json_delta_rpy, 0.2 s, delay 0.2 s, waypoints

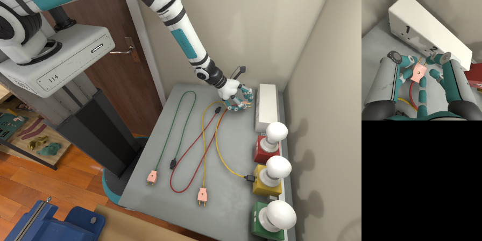R 668 380 55, 69 19 -70, 0 -97 -26, 42, tips 0 -29 145, 27 -9 145, 16 21 144, -16 27 145, -28 -12 145. Camera 743 -192 633, -40 48 -78, 86 48 -15

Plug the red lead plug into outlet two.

{"arm": {"position": {"x": 23.1, "y": 3.8, "z": -4.0}, "rotation": {"roll": 0.4, "pitch": 0.2, "yaw": -1.0}, "index": {"index_x": 0.2, "index_y": -0.5, "index_z": 0.0}, "middle": {"middle_x": 0.1, "middle_y": 0.0, "middle_z": 0.0}, "ring": {"ring_x": -1.4, "ring_y": -2.7, "ring_z": -0.6}, "little": {"little_x": 2.5, "little_y": 3.1, "little_z": -0.8}}}
